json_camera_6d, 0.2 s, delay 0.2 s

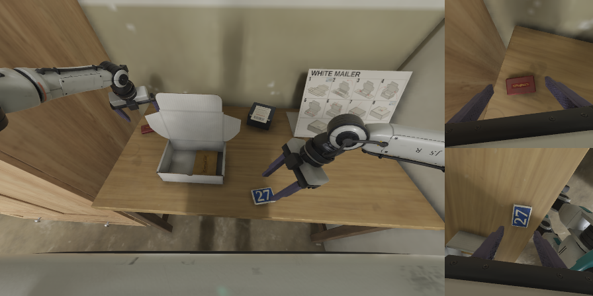R 160 123 490, -37 61 70, 15 79 -60, 72. L -372 -155 702, -15 27 95, 93 -29 23, 127. Base. Head 0 53. Camera 560, 0 -61 -80
{"right": {"position": [0.160, 0.123, 0.490], "rotation": [0.917, 0.116, 0.382, 0.150, 0.786, -0.599], "gripper": 0.072}, "left": {"position": [-0.372, -0.155, 0.702], "rotation": [-0.337, -0.918, 0.211, 0.930, -0.289, 0.226], "gripper": 0.127}, "base": [0.000, 0.000, 0.000], "head": [0.002, 0.920]}

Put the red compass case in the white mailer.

{"right": {"position": [0.160, 0.123, 0.490], "rotation": [0.917, 0.116, 0.382, 0.151, 0.786, -0.599], "gripper": 0.072}, "left": {"position": [-0.371, -0.141, 0.720], "rotation": [-0.331, -0.919, 0.213, 0.933, -0.284, 0.222], "gripper": 0.127}, "base": [0.000, 0.000, 0.000], "head": [0.002, 0.919]}
